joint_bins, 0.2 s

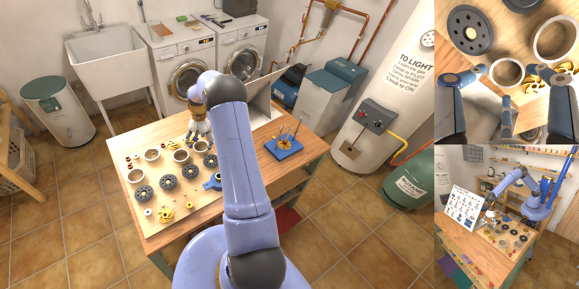R joints 17 50 7 80 -6 51 -34, 598 -125 51, 0 1 -100, 91 42 0, 77, tips 0 -47 147, 40 23 147, -41 23 147. Torso joints 592. Base. Head -29 49. Camera 9 113 754, 58 -32 -75, -48 -88 0

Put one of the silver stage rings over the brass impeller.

128 128 128 128 128 128 128 140 128 128 128 128 128 128 128 128 128 128 128 128 128 128 128
